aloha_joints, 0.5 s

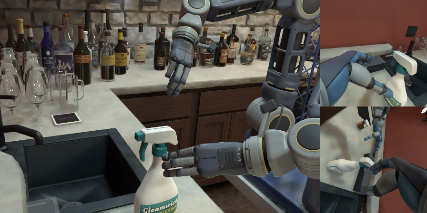R joints 11 -9 4 113 46 55 -103, 591 -79 320, 36 -5 -93, 36 93 9, 44, tips 13 11 105, 20 68 105, 5 67 105, -9 34 55. L joints 14 10 -12 121 86 62 -65, 651 129 251, 8 -81 -58, -99 0 -13, 81, tips 13 10 103, 18 -89 104, 3 -89 105, -11 -90 102. Torso joints 542. Camera 936 576 556, -40 -84 -36, -91 41 6
[0.247, 0.177, -0.206, 2.105, 1.497, 1.088, -1.128, 1.00, 0.013, 0.010, 0.103, 0.018, -0.089, 0.104, 0.003, -0.089, 0.105, -0.011, -0.090, 0.102, 0.198, -0.165, 0.062, 1.971, 0.805, 0.952, -1.799, 0.54, 0.013, 0.011, 0.105, 0.020, 0.068, 0.105, 0.005, 0.067, 0.105, -0.009, 0.034, 0.055, 0.542]

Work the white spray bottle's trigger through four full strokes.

[0.270, 0.329, -0.148, 2.156, 1.751, 1.276, -1.252, 1.00, 0.013, 0.010, 0.103, 0.018, -0.089, 0.104, 0.003, -0.089, 0.105, -0.011, -0.090, 0.102, 0.087, -0.037, 0.147, 1.847, 0.800, 0.977, -1.983, 0.55, 0.013, 0.011, 0.105, 0.020, 0.067, 0.105, 0.005, 0.067, 0.105, -0.009, 0.034, 0.055, 0.542]
